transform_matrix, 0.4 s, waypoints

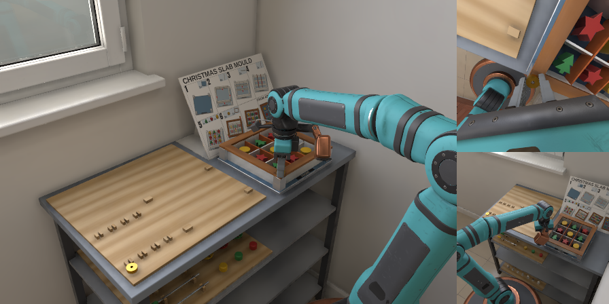R 351 -267 84, 0 -1 -100, 24 -97 1, 25. Camera 114 743 753, 32 -80 -51, -93 -38 1
matrix: 0.971 0.240 0.000 0.351 0.240 -0.971 -0.005 -0.267 -0.002 0.005 -1.000 0.084; gripper: 0.025

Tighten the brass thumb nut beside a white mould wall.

matrix: 0.882 -0.472 0.003 0.351 -0.472 -0.882 0.002 -0.267 0.001 -0.003 -1.000 0.083; gripper: 0.016
